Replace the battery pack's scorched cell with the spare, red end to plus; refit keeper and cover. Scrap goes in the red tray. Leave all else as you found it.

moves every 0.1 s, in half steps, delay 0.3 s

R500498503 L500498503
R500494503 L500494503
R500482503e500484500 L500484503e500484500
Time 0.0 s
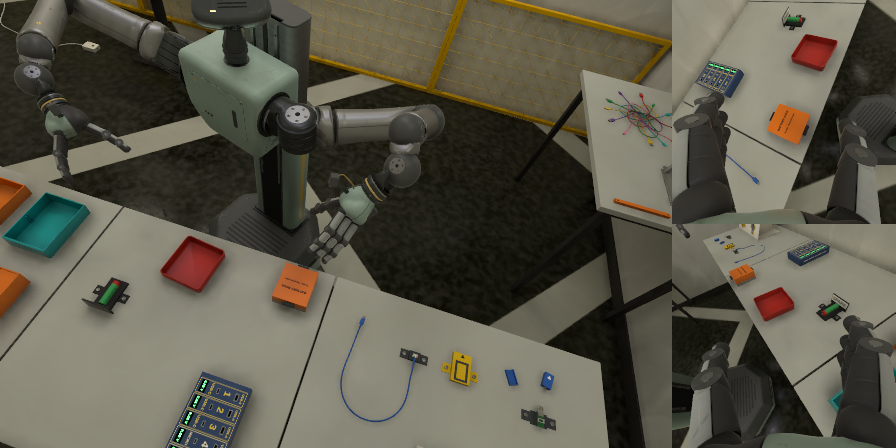C556 R367693418561551439427506432126t500425645i523574647m500574647r477574647e316657541 L507684370430566474492529595126t500576645i523426647m500426647r477426647e578671454

R500468503e500468500 L502470501e500468500
R502456501e500458500 L502456501e500458500
R502452501e501460498 L500450503e500458497
R500454503e500462500 L500454503e500462497
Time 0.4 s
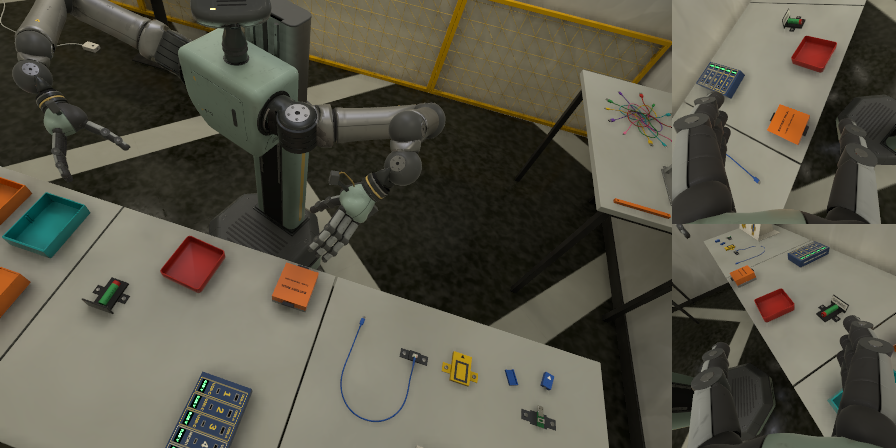C556 R367689418561551439427506432126t500425645i523574647m500574647r477574647e316653541 L507680370430566474492529595126t500576645i523426647m500426647r477426647e578668454

R500460503e500462500 L500458503e500462500
R500464503e500462500 L500462503e500464500
R500464503e500464500 L500464503e500464500
R500462503e498464499 L500462503e500464500
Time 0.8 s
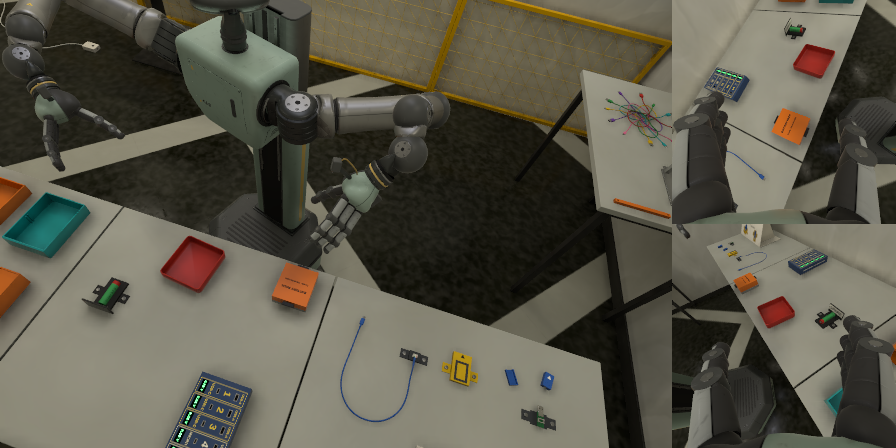C556 R367679418561551439427506432126t500425645i523574647m500574647r477574647e317645541 L507670370430566474491529595126t500576645i523426647m500426647r477426647e578659454

R500458503e498460499 L500458503e500460500
R500456503e500456500 L500456503e500456500
R502460501e500458500 L502458501e500458500
R502468501e498464499 L502466501e502466501
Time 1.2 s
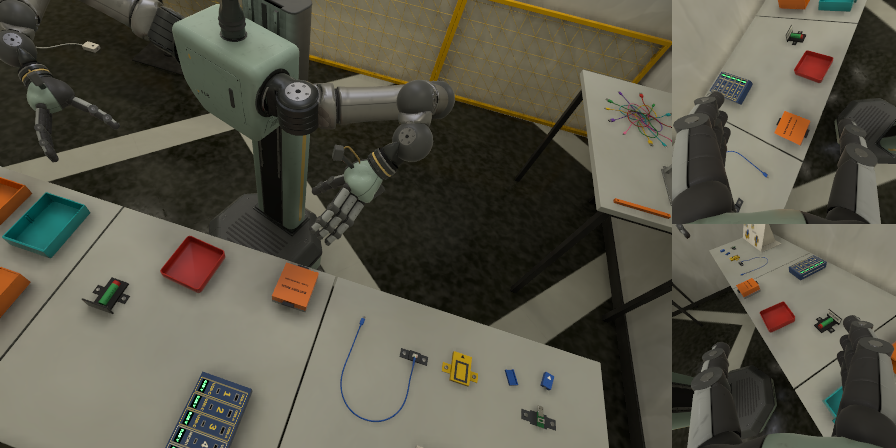C556 R367672418561551439427506432126t500425645i523574647m500574647r477574647e316639541 L507663370430566474491529595126t500576645i523426647m500426647r477426647e578653454

R500480503e498472499 L500480503e500476503
hold
hold
hold
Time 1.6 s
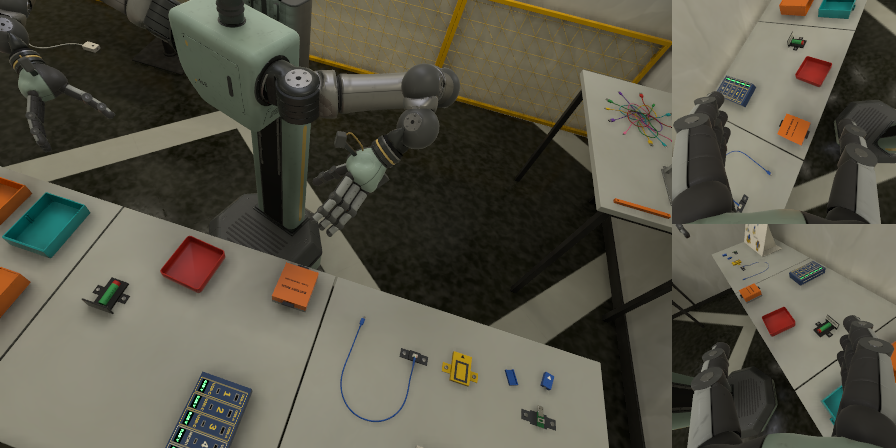C556 R367664417561551439427506432126t500425645i523574647m500574647r477574647e316628541 L507655370430566474492529595126t500576645i523426647m500426647r477426647e578643454

hold
hold
B499502503
B498508511
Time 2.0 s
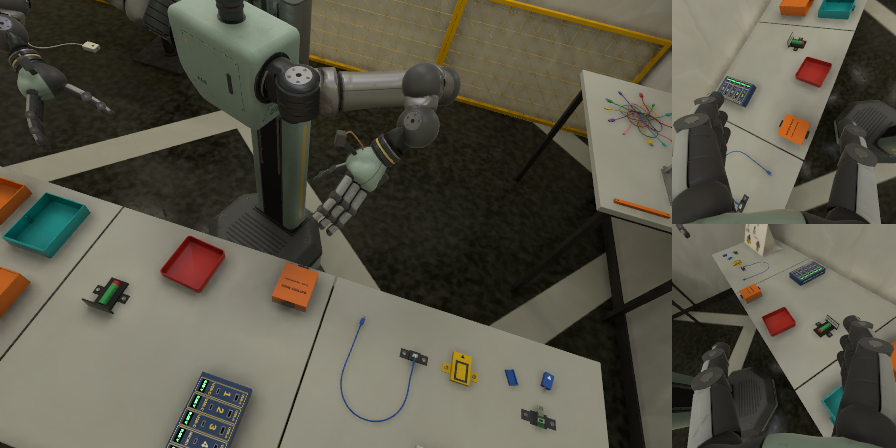C556 R367664418561551439427506432126t500425645i523574647m500574647r477574647e316628541 L507655370430566474491529595126t500576645i523426647m500426647r477426647e578643454

B496516524
B493524536
B490532548
B488538556
B486542564
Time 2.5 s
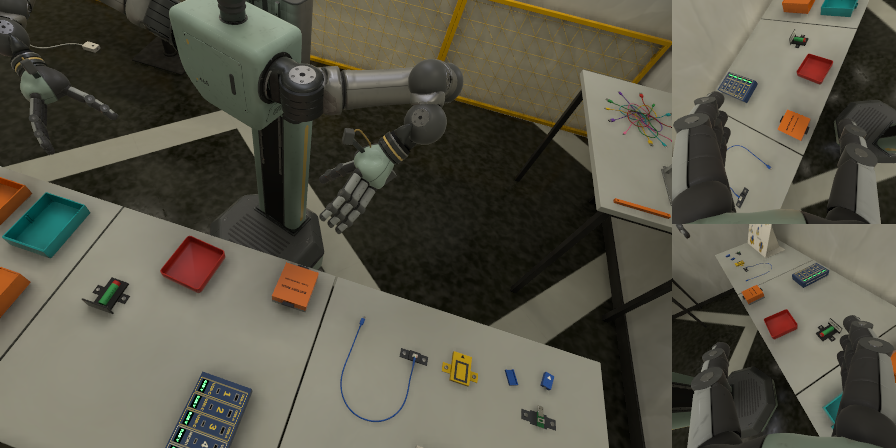C556 R375665412564550442430506429126t500425645i523574647m500574647r477574647e320628529 L517655371432567470487529595126t500576645i523426647m500426647r477426647e587643460

B484546569
B483548574
B483550577
R503498503 B483549576
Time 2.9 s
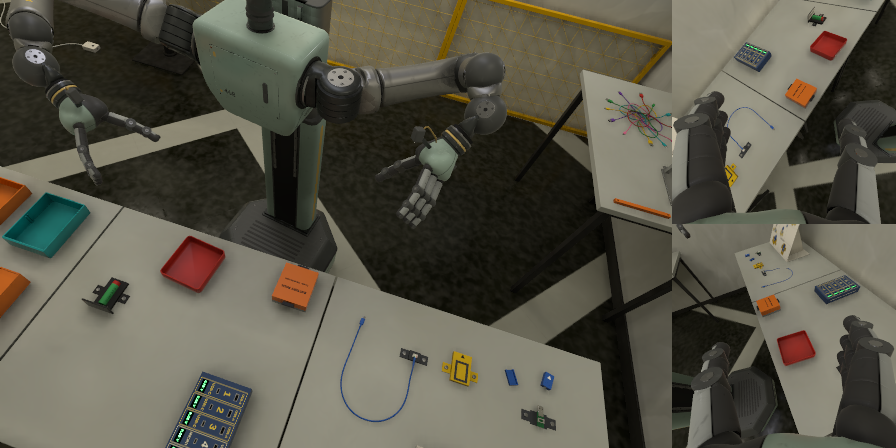C556 R405664396572551453442506419126t500425645i523574647m500574647r477574647e330628506 L551655377437566460472529592126t500576645i523426647m500426647r477426647e604643474

B484547572
B485544567
B487540561
B489534552
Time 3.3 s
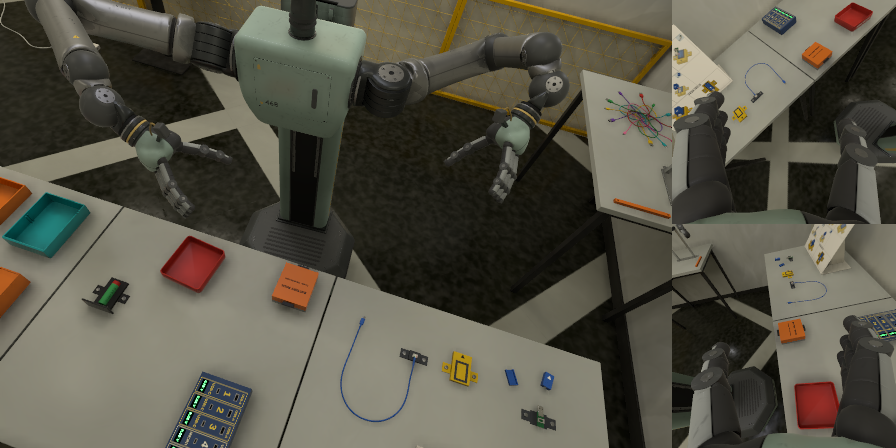C556 R457664380581551472465506407126t500425645i523574647m500574647r477574647e360628465 L604655399449566445450529582126t500576645i523426647m500426647r477426647e632643510

B491527542
B494520530
B497512518
hold
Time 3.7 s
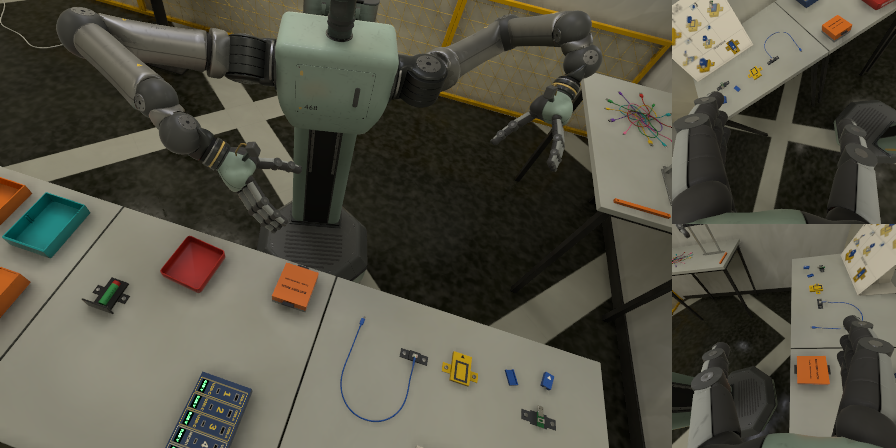C556 R492664378585551486480506402126t500425645i523574647m500574647r477574647e378628448 L633655420458566438438529573126t500576645i523426647m500426647r477426647e641643530

hold
hold
hold
hold
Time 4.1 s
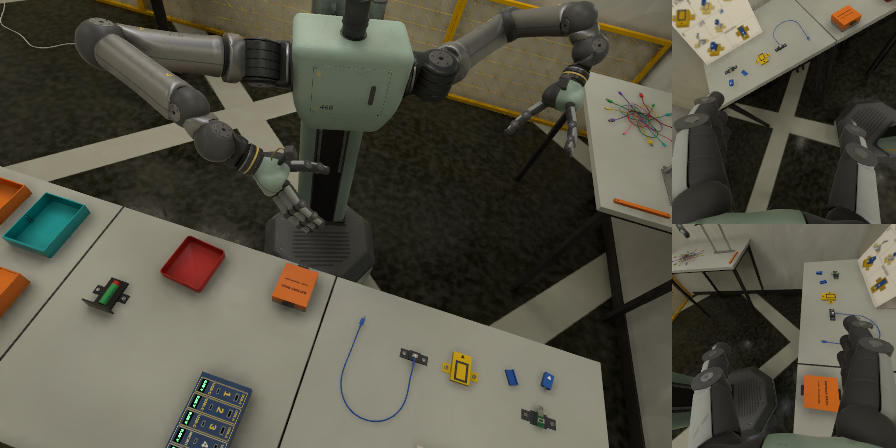C556 R505664378585551491486506401126t500425645i523574647m500574647r477574647e387628441 L644655429462566435433529569126t500576645i523426647m500426647r477426647e645643539

hold
hold
hold
hold
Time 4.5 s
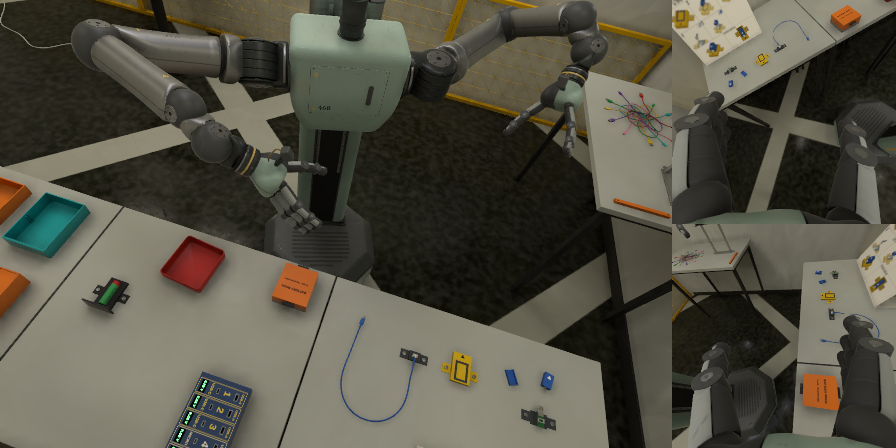C556 R504664378586551491486506401126t500425645i523574647m500574647r477574647e387628441 L643655429462566435433529569126t500576645i523426647m500426647r477426647e645643539

Ri500503499r500503499
Ri500512495r500512495
Ri500518491r500518491
Ri500518490r500518490
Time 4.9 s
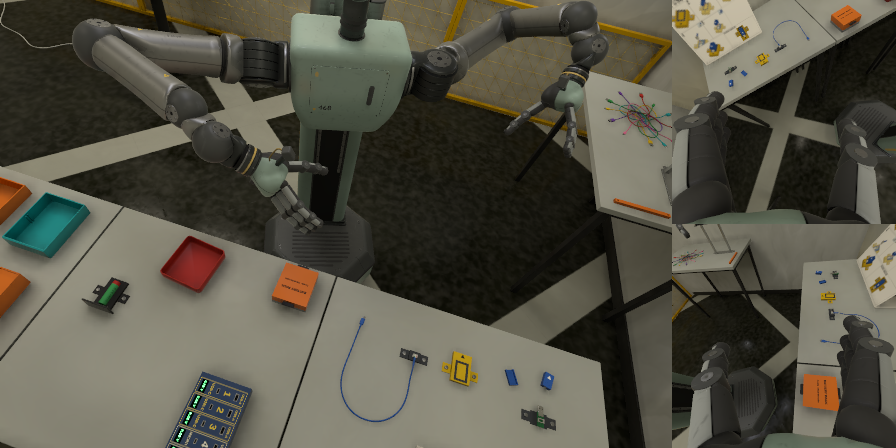C556 R504664378586551491486506401126t500425645i523574647m500574647r477574647e387628441 L643655429462566435433529569126t500576645i523426647m500426647r477426647e645643539

Ri500518487r500518487
Ri500513489r500513489
hold
Ri500505496r500505496
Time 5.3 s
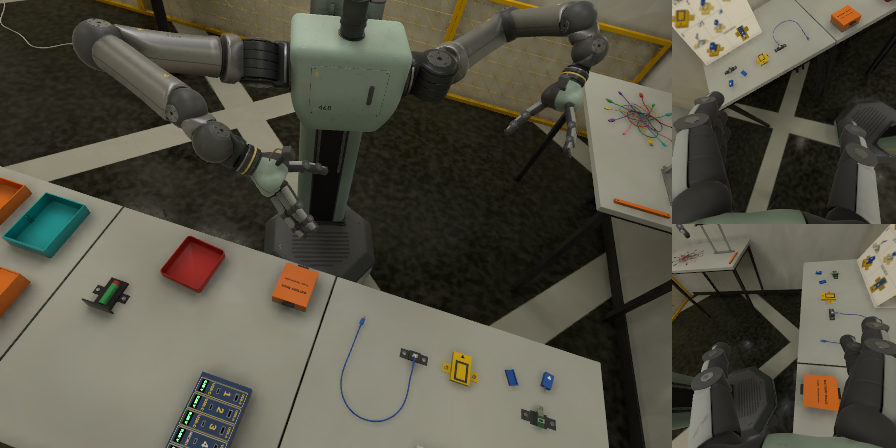C556 R504664378586551491486506401126t500425645i523594637m500574647r477594637e387628441 L643655429462566435433529569126t500576645i523426647m500426647r477426647e645643539

Ri500502499r500502499
Ri500501500r500501500 Li500497499r500497499
Li500489495r500489495
Li500482491r500482491
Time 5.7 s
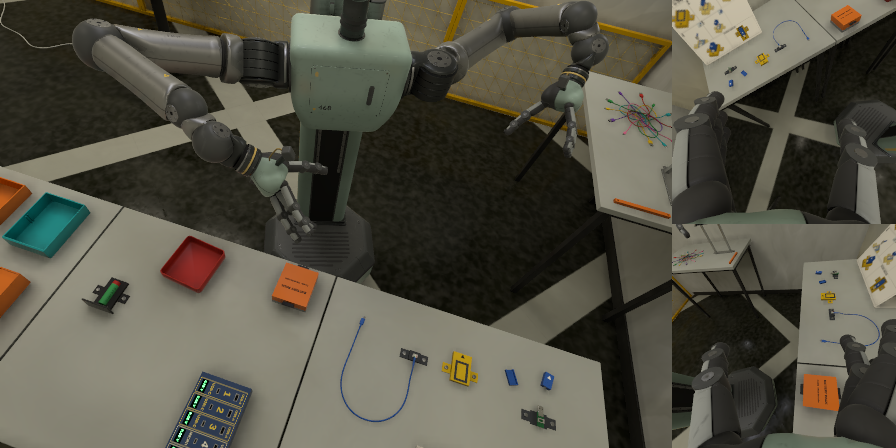C556 R504664378586551491486506401126t500424645i523603628m500574647r477603628e387628441 L643655429462566435433529569126t500576645i523426647m500426647r477426647e645643539

Li500481489r500481489
Li500484490r500484490
Li500489491r500489491
Li500491493r500491493
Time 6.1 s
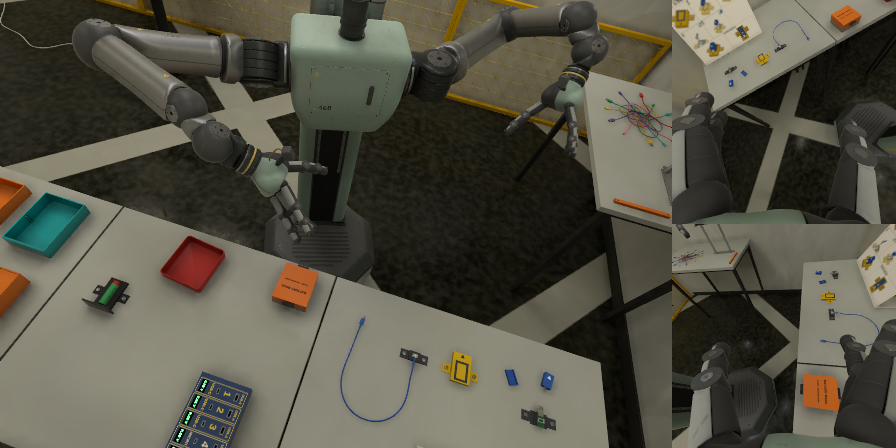C556 R504664378586551491486506401126t500424645i523603629m500574647r477603629e387628441 L643655429462566435433529569126t500576645i523413641m500426647r477413641e645643539

hold
hold
L494498500
L490498497501502498500
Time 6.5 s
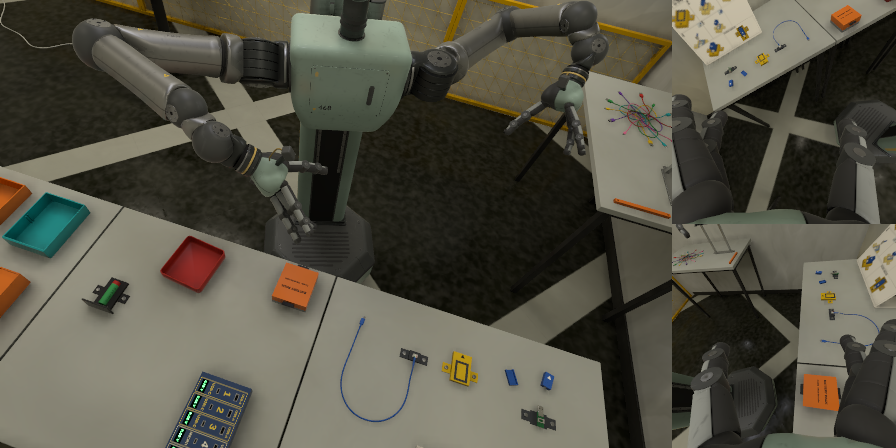C556 R504664378586551491486506401126t500424645i523603629m500574647r477603629e387628441 L643655429462566435433529569126t500576645i523398630m500426647r477398630e645643539

L479500490503506497500
L466502484503508497500
L451502477501512496500
L441504471504514495500
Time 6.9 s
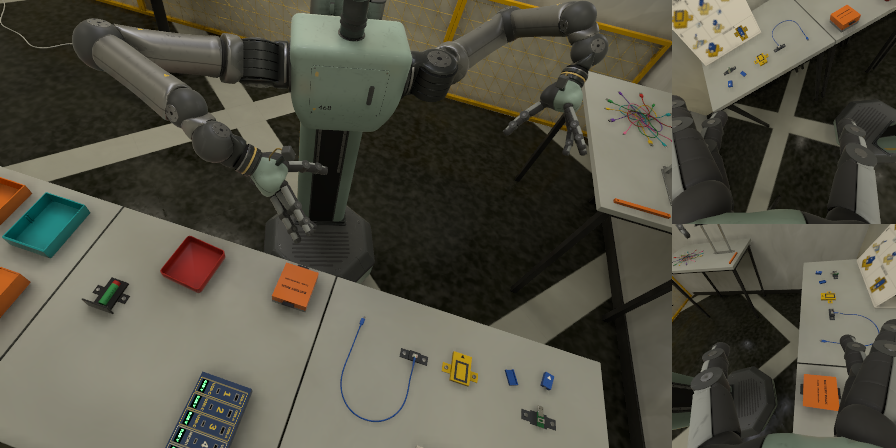C556 R504664378586551491486506401126t500424645i523603629m500574647r477603629e387628441 L641655428462567436434529570126t500576645i523397629m500426647r477397629e645642538

R499498502502502501500 L429510463507516495500
R497500497503504503500 L418516457507516495500
R495504493506510505500 L411522454507518495500
R493510489510516506500 L409526452508518496500
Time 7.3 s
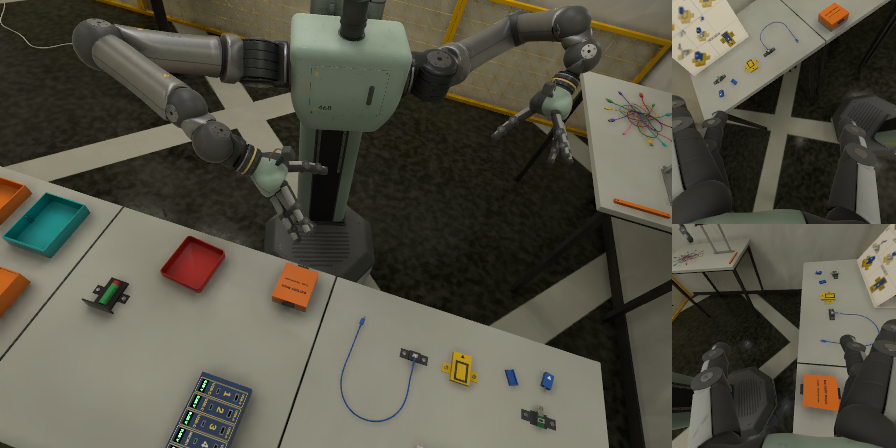C556 R504664378585551491486506401126t500424645i523603629m500574647r477603629e387628441 L630656422459570442442529576126t500576645i523397629m500426647r477397629e650642533

R493518486512520508500 L409530452507518498500
R490528484511526512500 L409534452507518498500
R490534484510528513500 L411536454507518498500
R492538485510530513500 L412536455507518498500
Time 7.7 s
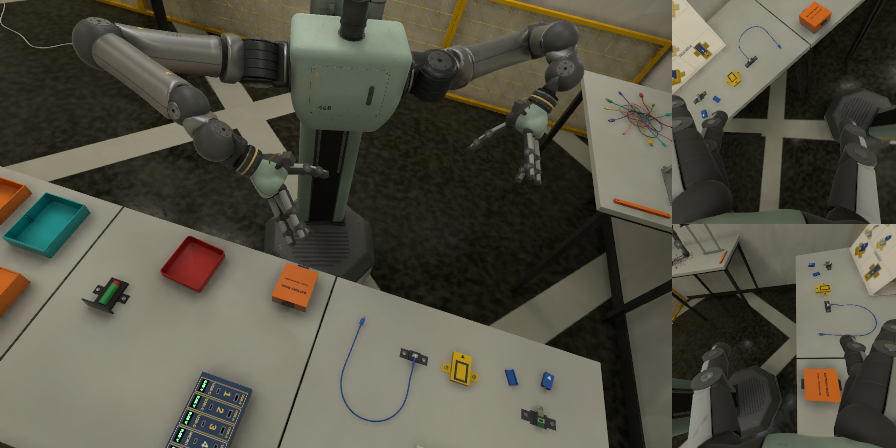C556 R503667375582556485474512404126t500424645i523603629m500574647r477603629e388627441 L609663410453575454455525586126t500576645i523397629m500426647r477397629e662640509

R493542486510532513500 L412540455507518498500
R493544486508532515500 L414542453507520498500e489556331
R495544488507532514500 L412544455507520498500e474532357
R496544489507532514500 L414544456507518498500e467510384
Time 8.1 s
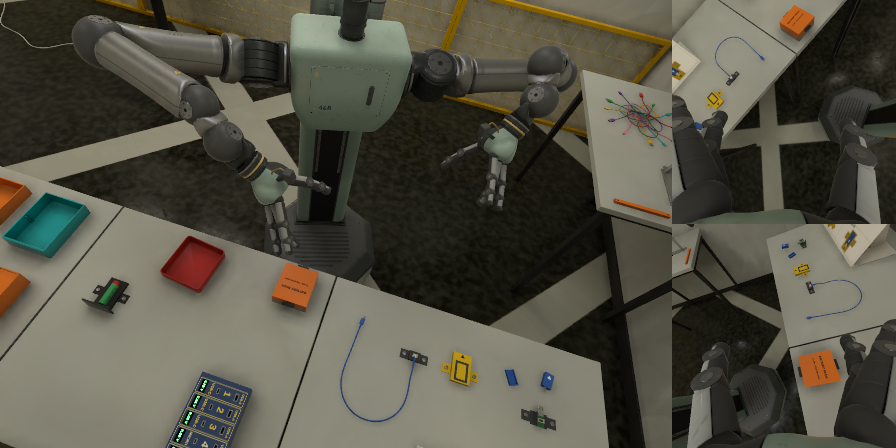C556 R501674371572564474455515412126t500424645i523603629m500574647r477603629e389625439 L592670400449578464466521592126t500576645i523397629m500426647r477397629e667646484

R495544490505534512500e531472469 L414546459507518498500e463502398
R495544490504534511500e536472467 L414550456506520500500e458496407
R495544490504534511500e539474463 L417552456507520501500e456490416
R496546492502534510500e546476458 L418552457507518501500e451496419
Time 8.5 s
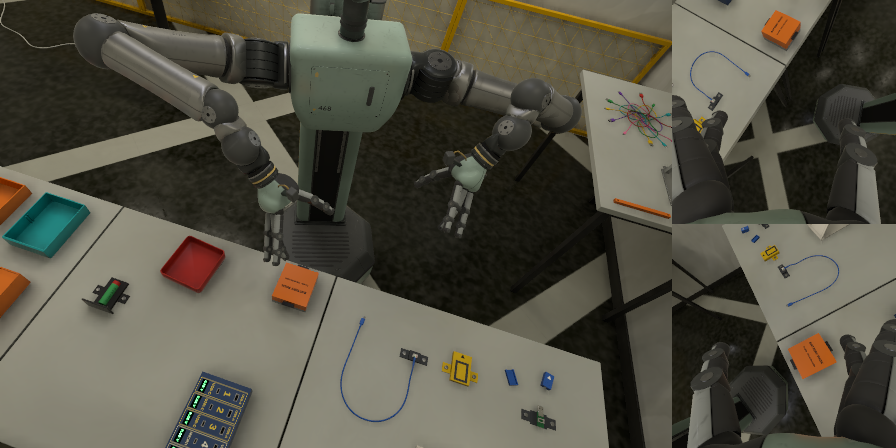C556 R500685368557573462434514426126t500424645i523603629m500574647r477603629e394621434 L573681390446581477480515597126t500576645i523397629m500426647r477397629e663654453

R498546490502534510500e553476453 L420554456506518502500e442510417
R496546492501534508500e558478450 L420554459506518502500
R498546493499534507500e565480448 L421556457506518502500
R498546493499536507500 L420558459506518502500
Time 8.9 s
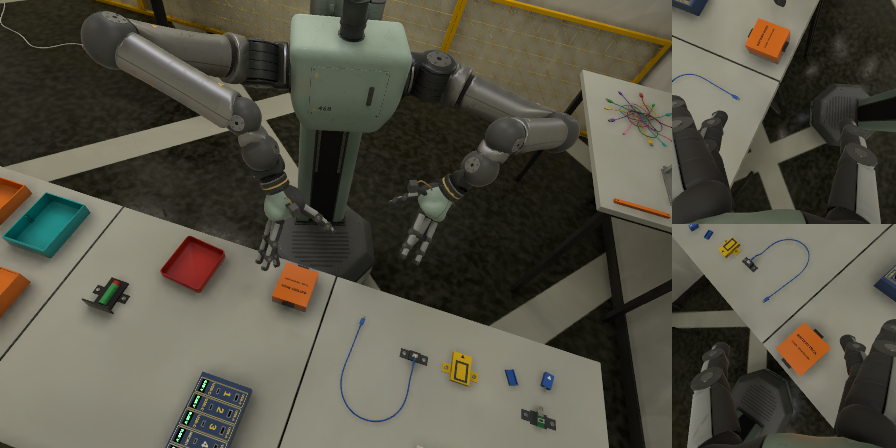C556 R498696364538578450414509449126t500424645i523603629m500574647r477603629e405614424 L553694378443582492497508600126t500576645i523397629m500426647r477397629e650653428

R496546492498534509500 L421558460506516502500
R498546493496534507500 L421560460506518502500
R498546493495536506500 L426560461505518504500
R498548493495536506500 L427560462503516503500
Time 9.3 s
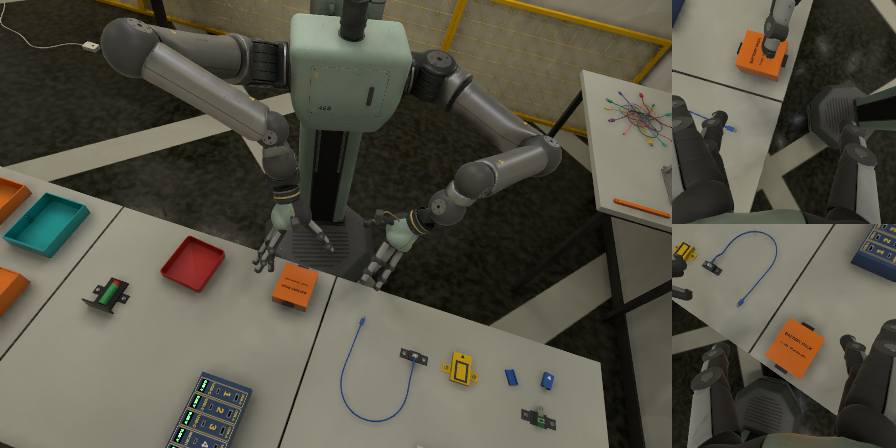C556 R497707362519579442404503473126t500424645i523603629m500574647r477603629e421610413 L535707368442581504511503599126t500576645i523397629m500426647r477397629e634658412

R498544493495532503500 L435558466502514501500
R498540493494528500500 L444550471500512503500
R498532496494522498500e560520475 L456540478500508503500
R500526500496516499500 L466532484499504502500
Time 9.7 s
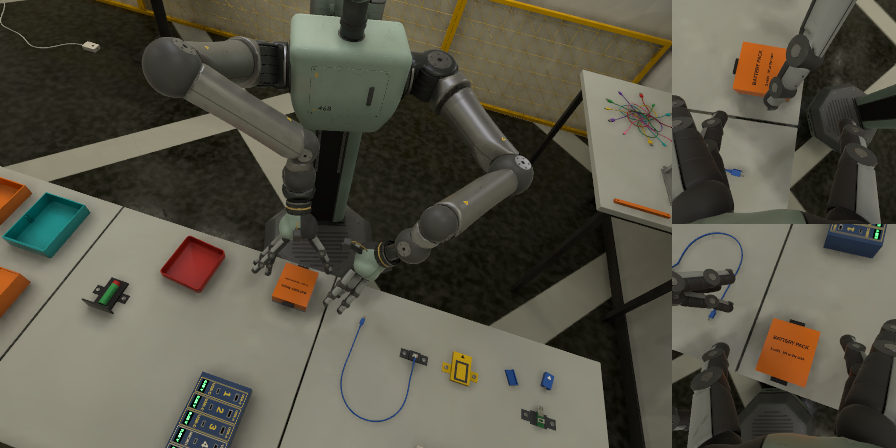C556 R496716360502578437400499495126t500424645i523603629m500574647r477603629e437610405 L521719360441580514523500597126t500576645i523397629m500426647r477397629e619662403

R500518500497510500500 L476522491499502502500
R500512500 L487514497
R499504502 L493506499
hold
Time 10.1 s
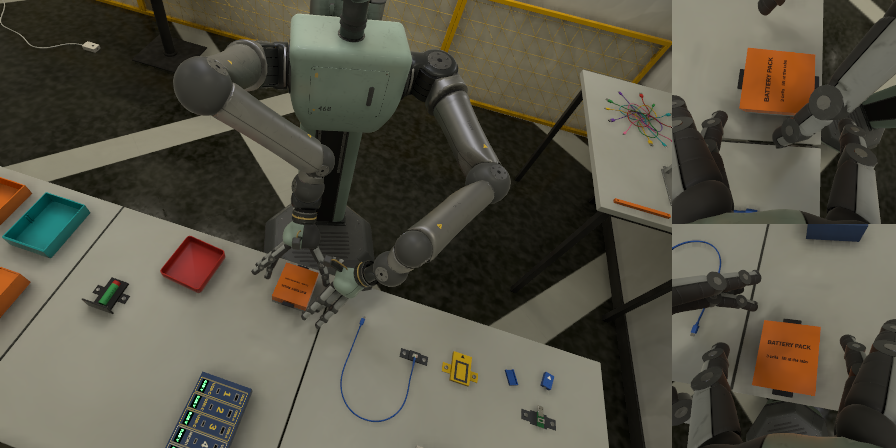C556 R496723358493575435401500511126t500424645i523603629m500574647r477603629e451615398 L512729355441579518528500596126t500576645i523397629m500426647r477397629e604665398

hold
L500498503
hold
hold
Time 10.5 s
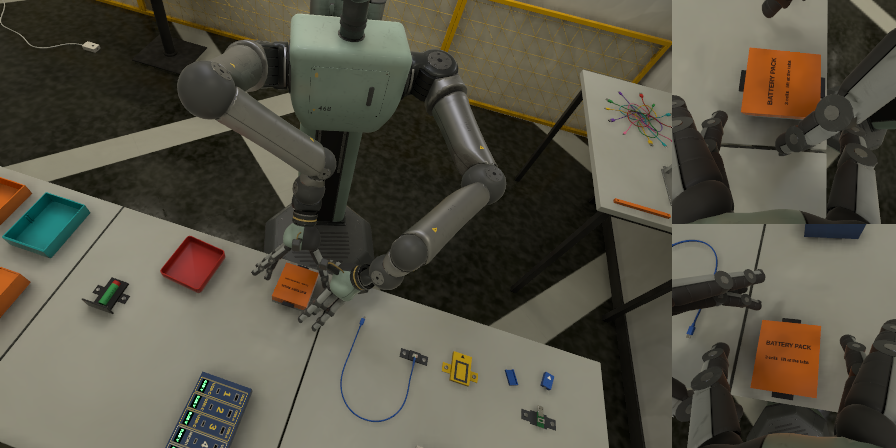C556 R496724358493575435401500511126t500424645i523603629m500574647r477603629e452616398 L511730355441579518528500596126t500576645i523397629m500426647r477397629e603665397

hold
L500496503
R499498504
hold
R500498503
hold
R500504503t500502500m500498500 L497502503t500498500m500503500
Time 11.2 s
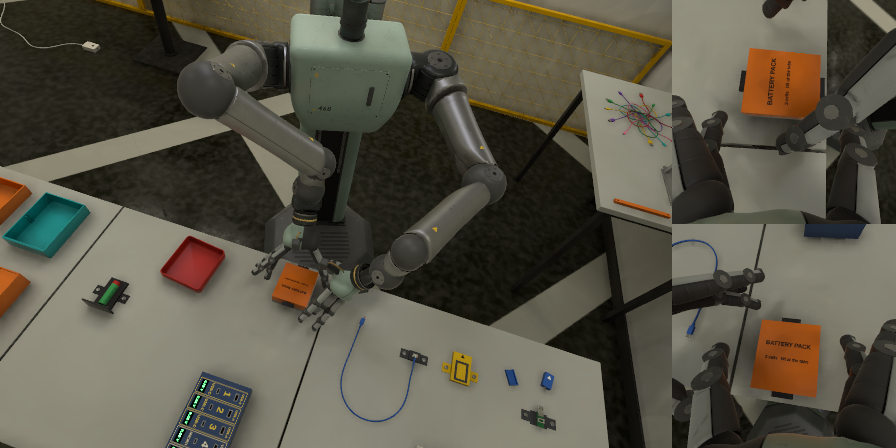C556 R496724358493575435401500511126t500424645i523603629m500574647r477603629e451615398 L511729355441579517528500596126t500576645i523397629m500426647r477397629e603665397

R496520502500502500500t500506500m500494500 L487512502500502500500t500495500m500505500
R493534502500504500500t500509500m500491500 L479522500500504500500m500505500
R494534500t500505501m500497501e489546483 L482524500t500496500m500504500
R496530502t500512503i500498502m500480504r500498502e480550483 L487524502t500496501m500508502
R497528503t500499499i500499500m500499499r500499500 L496524502t500501500m500500499
